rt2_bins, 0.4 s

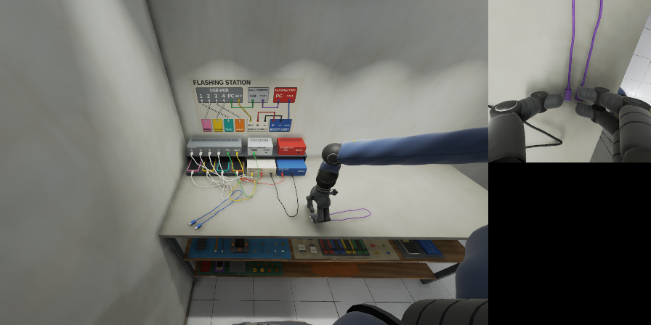R 542 -439 19, -10 0 -99, -99 -1 10, 20, tips 0 -22 159, 15 21 160, -15 21 160. Base. Camera 140 -21 761, 76 -11 -65, -15 -99 0

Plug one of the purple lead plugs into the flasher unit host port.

0 128 128 121 128 128 128 225 128 127 127 128 128 128 128 127 127 128 128 128
